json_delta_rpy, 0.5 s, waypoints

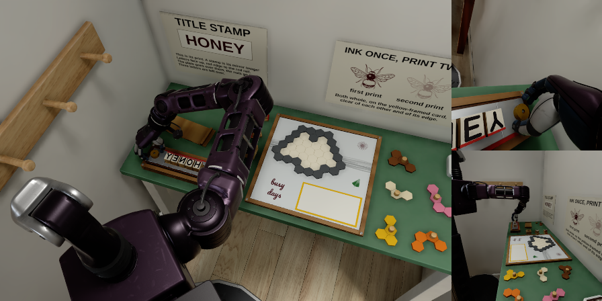R 474 -145 39, 0 0 -100, 15 99 0, 37, tips 13 14 104, 20 64 105, 5 64 105, -8 34 55, -18 34 49. Base. Camera -216 -122 980, 51 -19 -84, -49 -87 -10

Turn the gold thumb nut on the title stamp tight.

{"arm": {"position": {"x": -0.5, "y": -1.4, "z": 0.0}, "rotation": {"roll": 0.1, "pitch": 0.1, "yaw": 1.5}, "grip": 0.37, "thumb": {"thumb_x": 0.1, "thumb_y": 4.0, "thumb_z": 0.0}, "index": {"index_x": 0.0, "index_y": -5.0, "index_z": 0.0}, "middle": {"middle_x": 0.0, "middle_y": -4.0, "middle_z": 0.0}, "ring": {"ring_x": 0.0, "ring_y": 0.0, "ring_z": 0.4}, "little": {"little_x": 0.8, "little_y": -0.7, "little_z": 1.2}}}
